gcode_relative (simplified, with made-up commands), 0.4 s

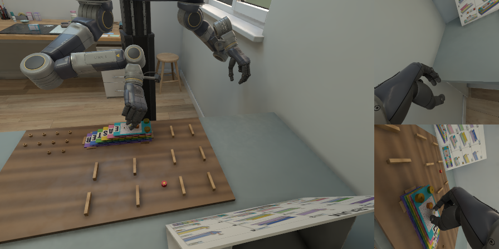R 443 -202 873, 6 -47 -88, 99 12 0, 4, tips 15 34 124, 16 61 126, 7 44 68, -10 42 61, -21 40 55. L 391 308 945, 10 3 -99, -94 -34 -11, 30, tips 15 -24 125, 24 -69 125, 6 -69 126, -10 -40 66, -21 -39 60. Base. Camera 1000 -305 1311, -67 41 -62, 47 88 8

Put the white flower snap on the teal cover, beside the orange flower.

T1 G91 G1 X0.0 Y0.0 Z0.0 A0.0 B0.0 C0.0 S9.5
T1 M100 (thumb) -0.3 -7.3 0.7
T1 M100 (index) -1.6 8.0 0.8
T2 G91 G1 X0.0 Y0.0 Z0.0 A0.0 B0.0 C0.0 S30.1
